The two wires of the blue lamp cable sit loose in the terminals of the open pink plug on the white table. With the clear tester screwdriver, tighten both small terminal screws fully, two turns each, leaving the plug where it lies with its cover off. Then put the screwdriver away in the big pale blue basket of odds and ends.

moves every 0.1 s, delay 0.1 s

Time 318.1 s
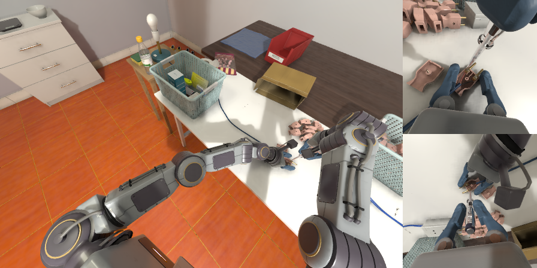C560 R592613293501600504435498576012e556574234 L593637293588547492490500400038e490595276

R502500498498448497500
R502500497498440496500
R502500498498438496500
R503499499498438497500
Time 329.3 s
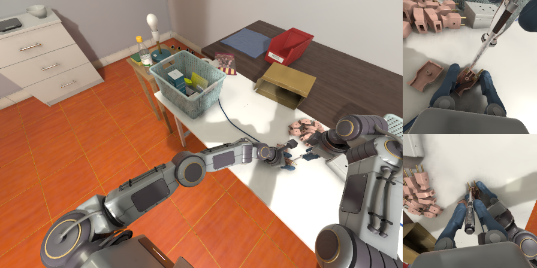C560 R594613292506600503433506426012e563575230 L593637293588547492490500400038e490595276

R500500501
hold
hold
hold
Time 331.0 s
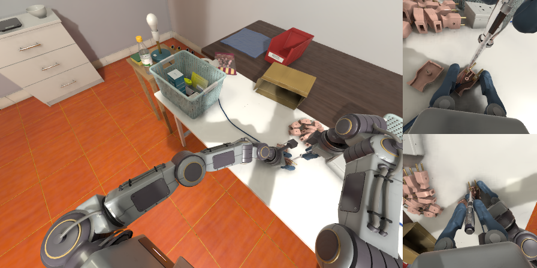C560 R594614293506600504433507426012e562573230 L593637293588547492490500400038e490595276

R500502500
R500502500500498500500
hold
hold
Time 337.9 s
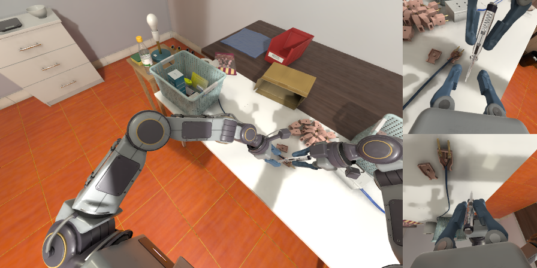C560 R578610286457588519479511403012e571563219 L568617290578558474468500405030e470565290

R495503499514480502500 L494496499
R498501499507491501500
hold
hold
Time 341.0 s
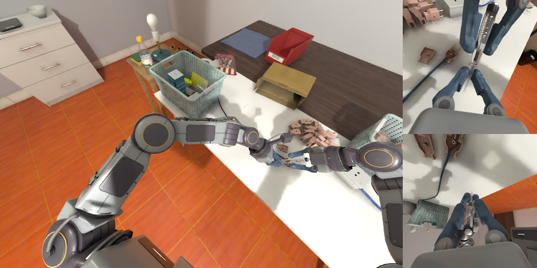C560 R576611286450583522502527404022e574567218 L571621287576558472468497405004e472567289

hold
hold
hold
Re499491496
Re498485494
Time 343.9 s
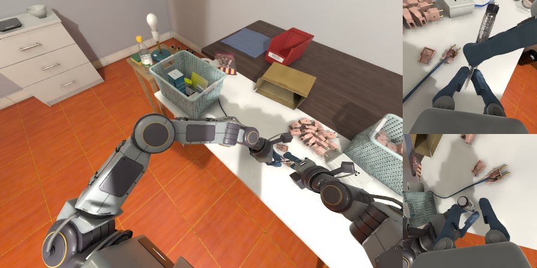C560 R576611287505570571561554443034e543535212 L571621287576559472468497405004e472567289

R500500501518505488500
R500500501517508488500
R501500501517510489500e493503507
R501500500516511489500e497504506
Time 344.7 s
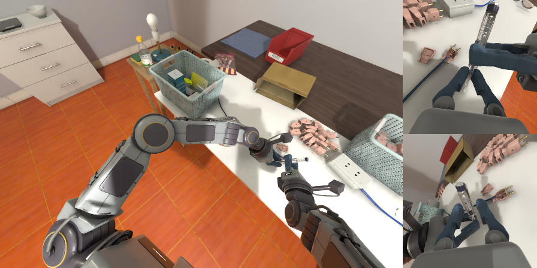C560 R576611287536532588568556452023e539537216 L571621287576558472468497405004e472567289

R500498501514511491500
R500497501512508492500
R500497501509506495500
R501498501505504497500
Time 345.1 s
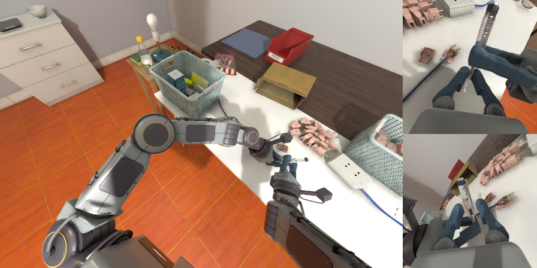C560 R576611287549513586568556453023e546545222 L571621287576559472468497405004e472567289

hold
hold
hold
hold
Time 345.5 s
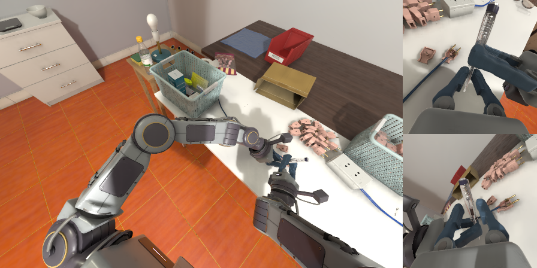C560 R576611287552508585568556453023e550549224 L571621287576558472468497405004e472567289

hold
hold
hold
R501500500
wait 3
R501501500500500500496
R502501500500500500477
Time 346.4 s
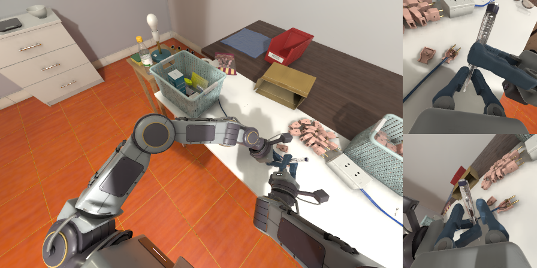C560 R576611287552508585568557453023e551549224 L571621287576558472468497405004e472567289

hold
hold
hold
hold
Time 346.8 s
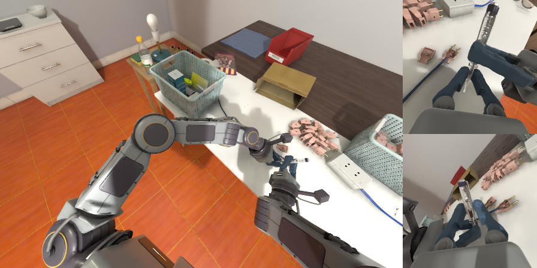C560 R577611287552508585568557453012e550549224 L571621287576558472467497406004e472567289

hold
hold
hold
L500499502500499500516
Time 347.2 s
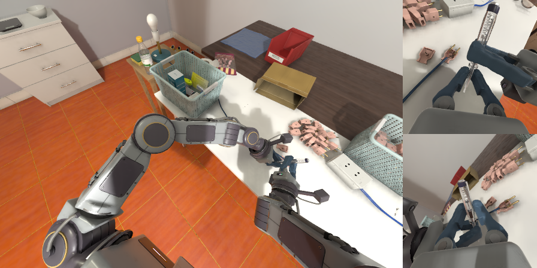C560 R577611287552508585568557453010e550549224 L571621287576558472467497406003e472567289

hold
hold
hold
hold
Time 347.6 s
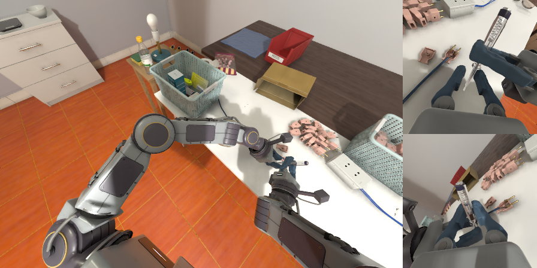C560 R577611287552508585568557453005e550549224 L571621287576558472468498405020e472567289

hold
R501500500 L499499500500500500513
R504500499500499500500 L496498501
R508500501498497499500 L494496502
R511500503494495498500e471483495 L493496502
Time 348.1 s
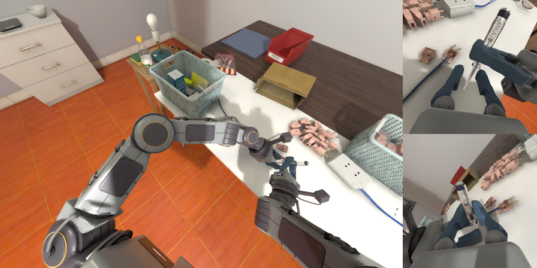C560 R577611287552508585568557453005e550549224 L570620287576558473468497405026e471567289

R513498508490492497500e460482496 L495496501500500500515
R513495512487488497500e462487498 L497497501
R510492516485485496500e477493499 L500499501
R508492518484483495500e498496496 L504502501500499500500
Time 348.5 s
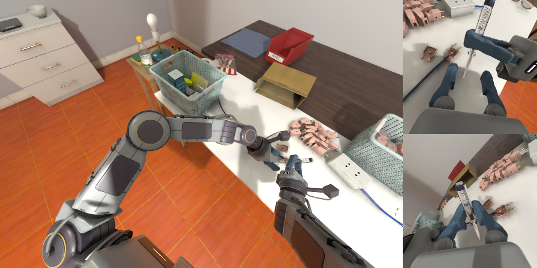C560 R582611289546514588573550454005e540544223 L568619288576558473468498405047e470565290

R506494519484482495500e513499496 L507505502500498499500
R506497518484482495500e517502498 L511507502500497498500
R506500517484482495500 L513508503500496497500
R506502517483482494500 L513509503500496497500
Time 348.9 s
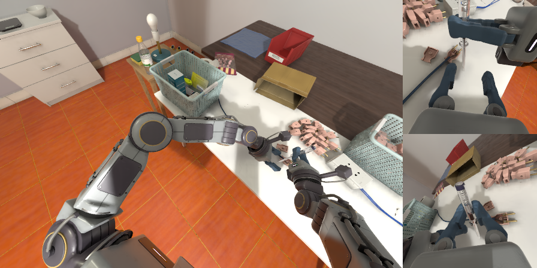C560 R585609296529529591584538461005e541543222 L570620288577558474470498405048e471567289

R505504517483483495500 L514509503500496497500
R505505516483483495500 L514510503500496498500
R504506514484484495500e510516510 L514509504500495498500
R504507513484484495500e510519512 L514509504500495498500
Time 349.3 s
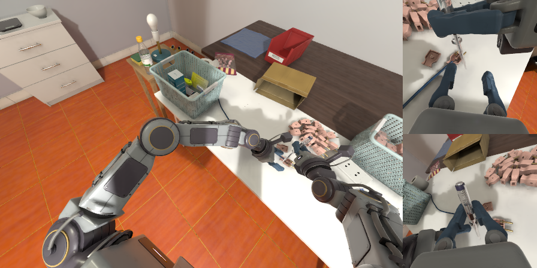C560 R587610302513546588593525473005e545546223 L575623289580555478474499403048e475571289

R503509513484484494500e512522512 L513509504500495497500
R503511513484484494500e517525511 L513509504500496497500
R503512512484484495500e522527509 L514509504500496497500
R502513510484484495500e526531508 L514509503500496497500
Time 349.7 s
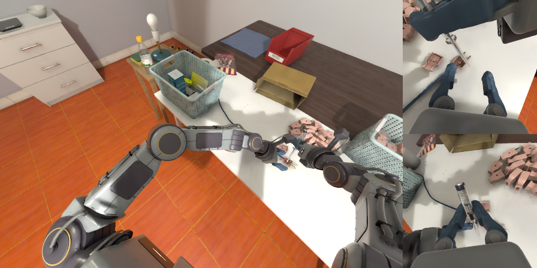C560 R588613306500562579598515488005e549553227 L580626291583553482479499402048e478576287

R502513509485484495500e530537506 L514509503500495497500
R500515509485484495500e537547501 L514510503500495497500
R499514507487486495500 L514509504500495498500
R501509505491490496500 L514510504500496498500
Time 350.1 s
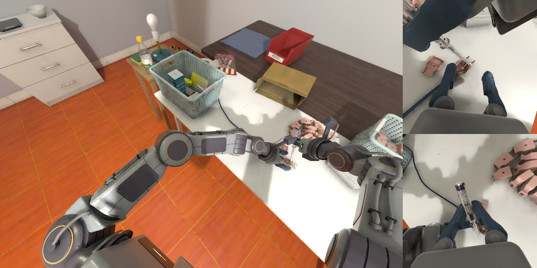C560 R588618310490576564599509505005e559566229 L585630292586550486485500401048e482581285

R504503501495494497500 L513508503500496498500
Re511520497 L510507502500497498500
R502500500499499500500 L507504501500497498500
hold
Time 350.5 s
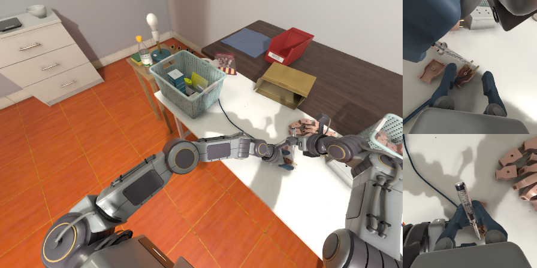C560 R589620311487582556599506514005e567578228 L589632293587548490489500401048e485586282

L501501501
hold
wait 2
R502499500500502501500 L501500500
R504500500500505502500 L502501500
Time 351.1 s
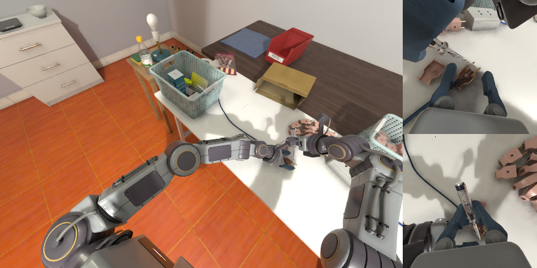C560 R589620311487582556599506514005e568580228 L590633293588547492491500400048e486588281

R509500501500509504500 L503503499
R513501501500513506500 L504505499
R516501501500516508500 L504507499
R518501500500518509500 L505507499
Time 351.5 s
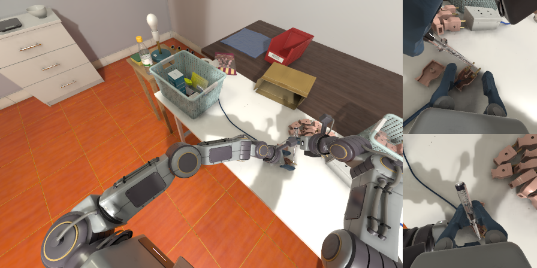C560 R591620311488581557599511505005e568580227 L591634293588547492491500400048e487589280

R519501500500519509500 L505507499
R519502499501520509500 L505507500
R518502498501520508500 L504505500
R518503497501520508500 L503504500
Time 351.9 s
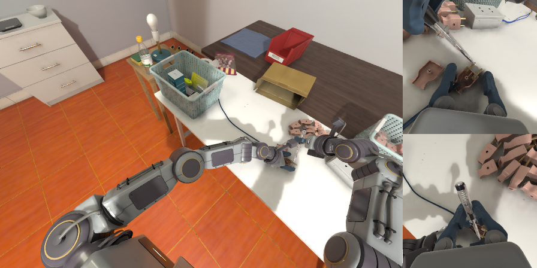C560 R598621311492580559596522483005e570580226 L593636293588547492491500400048e489593277

R517504496500520509500
R517505496500520509500 L501501500500500500494
R516505495500519509500
R516505494500519509500 L500501500500500500489
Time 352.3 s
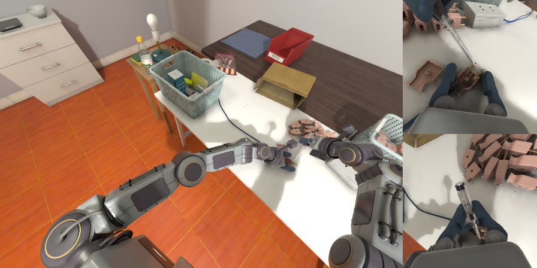C560 R604622310498579561587532461005e570578226 L593637293588547492491500400048e490595276

R515506493500519509500
R514506492500520509500 L500501499500500500488
R513508490500520509500
R512508490500520509500
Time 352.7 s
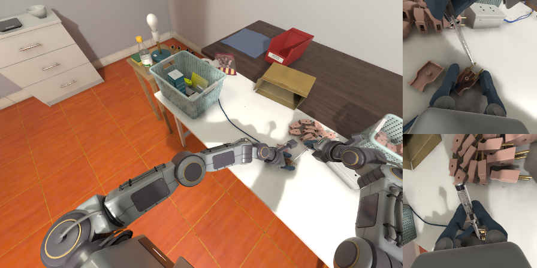C560 R609624307504579561572540443005e571576225 L593637293588547492491500400038e490595276

R512508490500519508500 L500501499500501500492
R510508490500518508500
R508508492500514506500
R506509494500511505500
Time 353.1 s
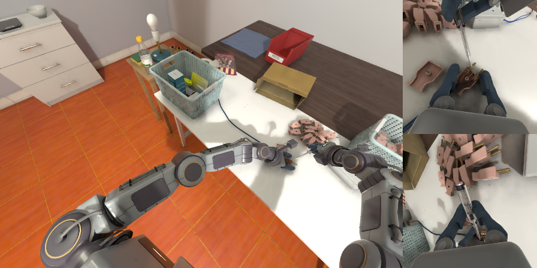C560 R613627304509580560552547429005e570572224 L594637293588547491490500400038e490595276

R503507496
R501505498
R500502499500501500500
hold
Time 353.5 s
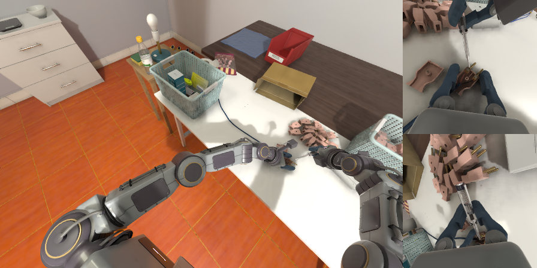C560 R615629302512580559543549424005e570572224 L594637293588547491490500401038e490595275

hold
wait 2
R499501500
R499503501499499500500
R499503501499498500500
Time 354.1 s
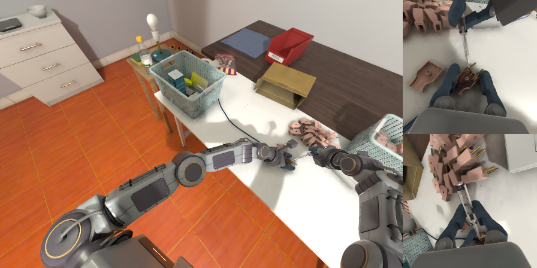C560 R614630303512580559543549424005e569572224 L594637293588547491490500401038e490595275

R499503501
hold
R499502500500499500500
hold
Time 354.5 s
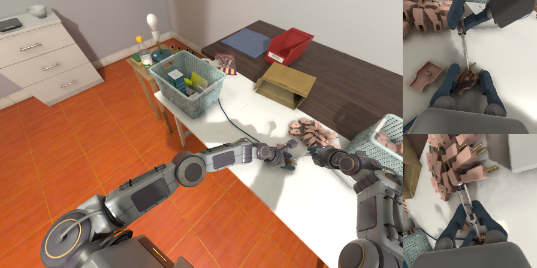C560 R614631303511581558544549424005e570573225 L594637293588547491490500401038e490595275

hold
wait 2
R500501500
hold
hold
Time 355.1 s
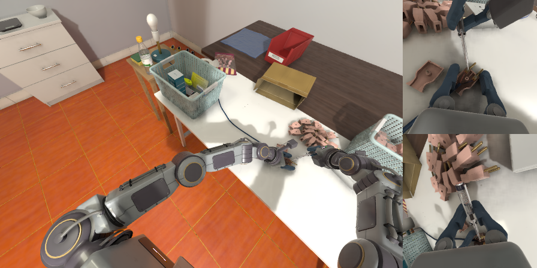C560 R614631303511581558544549425005e570574225 L594637293588547491490500401038e490595275

R500501499
R500502499
hold
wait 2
R500501498500503500500
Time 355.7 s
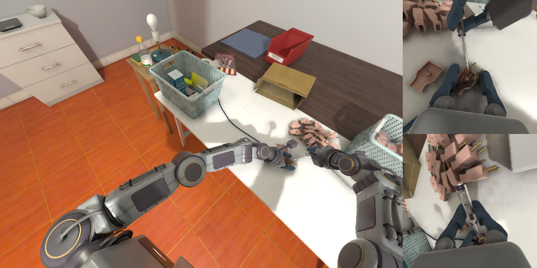C560 R614631303510581558544549425005e570574224 L594637293588547491490500401038e490595275

R502501495500508500500
R503500490500514500500
R504500486499518500500
R504500484499520500500
